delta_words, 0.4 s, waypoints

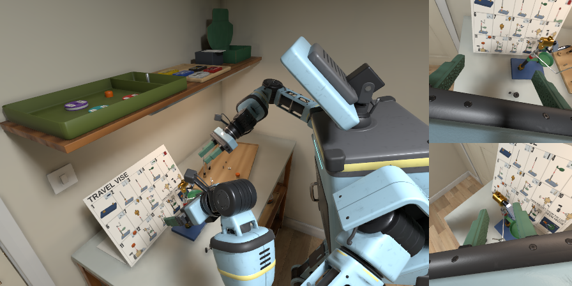R -53 458 734, -76 53 -38, -45 -1 89, 40. L -97 461 475, -62 61 49, 63 0 78, 110. Base. Camera 782, -2 48 88, 100 4 0

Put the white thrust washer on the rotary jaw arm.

R right 1 away 2 tipaway 0 L right 1 away 2 tipaway 0 B496457431
